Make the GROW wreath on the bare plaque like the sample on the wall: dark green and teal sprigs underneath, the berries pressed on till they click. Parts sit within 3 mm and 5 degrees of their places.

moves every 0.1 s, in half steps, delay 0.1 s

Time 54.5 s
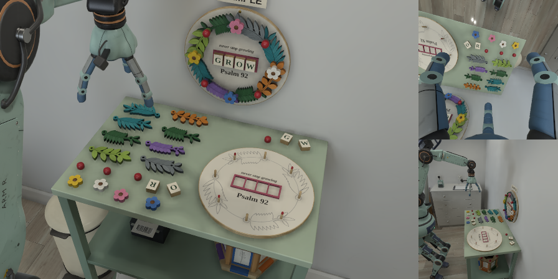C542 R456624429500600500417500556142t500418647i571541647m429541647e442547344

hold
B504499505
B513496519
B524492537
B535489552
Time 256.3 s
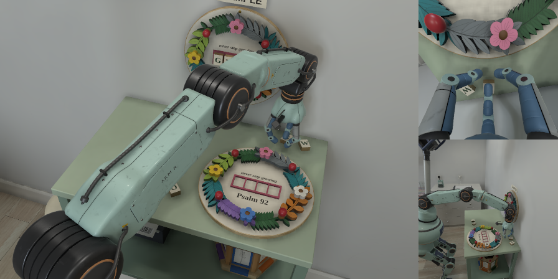C542 R561693466500600499452500588026t500479647i518510647m482510647e508608401

hold
hold
Rt500509501i494497501m492504500
Rm486508504
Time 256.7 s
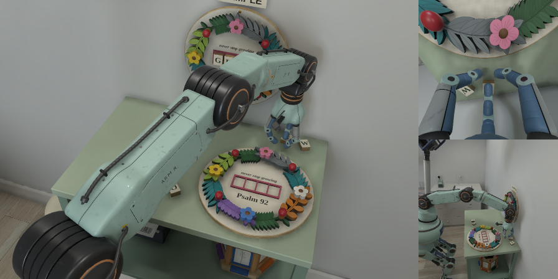C542 R561693467500600500452500588026t500479647i518510647m482511647e508608401

Rt500510500i494497501m486508504
Rt500507499i492496499m486509503
Ri493496499m486508501
Rm487508500
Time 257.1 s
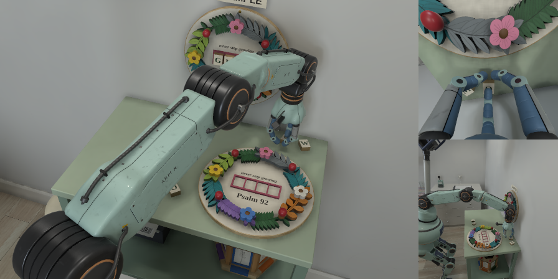C542 R561693467500600500452500588024t500491647i511506648m466520651e508608401

Rm488507499
Rm489506498
Rm489506498
Rm489506497
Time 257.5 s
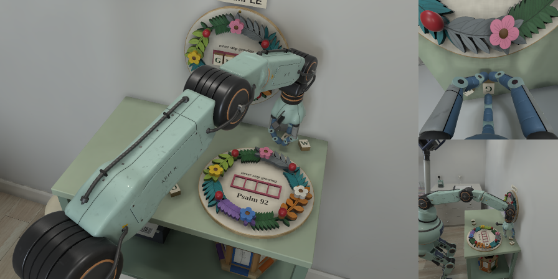C542 R561693467500600500452500588032t500492647i507504647m452528650e508608401

Rm490506497
hold
hold
hold
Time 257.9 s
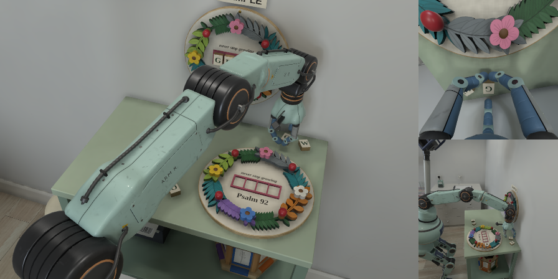C542 R561693467500600500452500588040t500492647i507504647m441534647e508608401

hold
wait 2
R498510499500504500500
R497520501
R499522502
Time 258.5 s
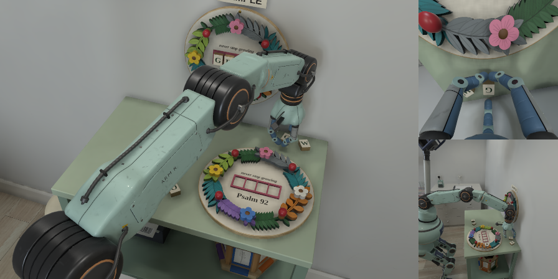C542 R561694466500600500454500589041t500492647i507504647m440534647e508608401

R501518503500502500500
R501512503
hold
hold
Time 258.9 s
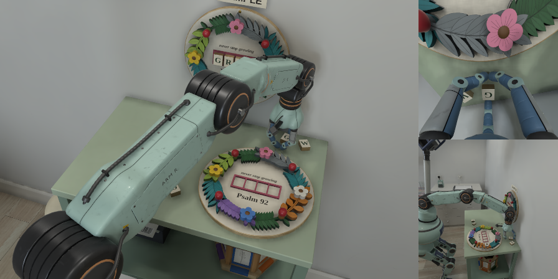C542 R561698467500600500455500589041t500492647i507504647m440534647e509611402

hold
Rm507496501
hold
Rm507496501
Rm507496501
Rm506496500
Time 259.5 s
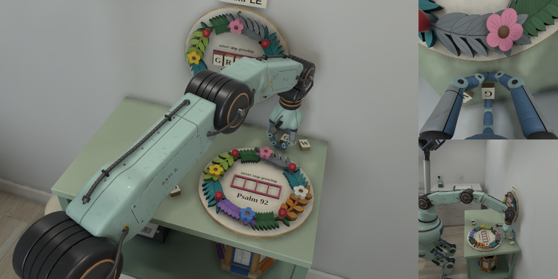C542 R561698467500600500455500589036t500492647i507504647m446531647e509611402

Rm505497500
Rm504498500
Rm504498499
hold
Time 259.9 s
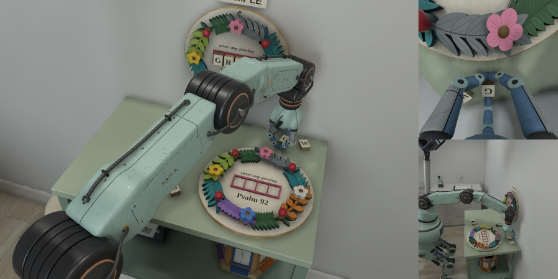C542 R561698467500600500455500589032t500492647i507504647m452528648e509611402

hold
Rm502499500
hold
Rm507496500
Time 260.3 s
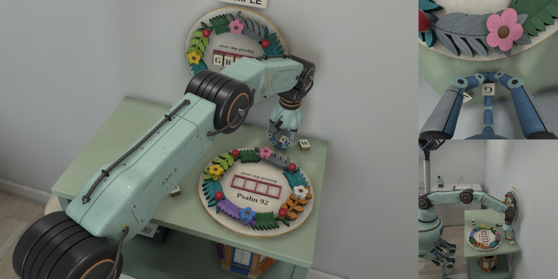C542 R561698467500600500455500589029t500492647i507504647m455526647e509611402

hold
Rm507496500
Rm506497500
Rm506497500
